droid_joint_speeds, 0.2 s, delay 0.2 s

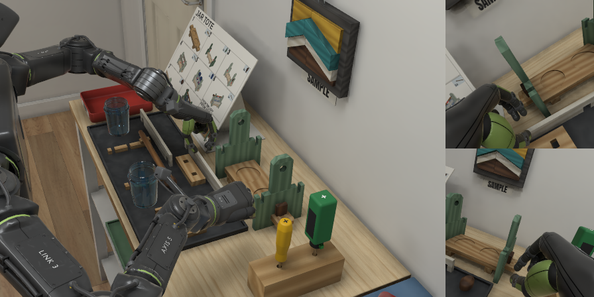R joints 76 68 -90 125 21 -34 90, 504 -160 132, 34 44 -83, 90 9 42, 0, tips 15 37 124, 16 57 125, 6 43 74, -10 40 66, -21 39 60. L joints 71 47 -77 113 42 -73 76, 524 149 81, 7 -15 -99, -100 -8 -6, 22, tips 15 -29 124, 24 -66 125, 6 -66 125, -10 -40 66, -21 -39 60. Torso joints 381. Base. Camera 167 -993 916, 28 77 -57, 94 -33 2

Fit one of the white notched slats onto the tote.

[0.00, 0.00, 0.00, 0.00, 0.00, 0.00, 0.00, 1.00, 0.000, 0.000, 0.000, 0.000, 0.000, 0.000, 0.000, 0.000, 0.000, 0.000, 0.000, 0.000, 0.000, 0.000, 0.000, -0.01, 0.00, 0.00, 0.00, -0.01, 0.01, 0.00, 0.75, 0.000, 0.000, 0.000, 0.000, 0.000, 0.000, 0.000, 0.000, 0.000, 0.000, 0.000, 0.000, 0.000, 0.000, 0.000, 0.000, 0.000, 0.000, 0.00]
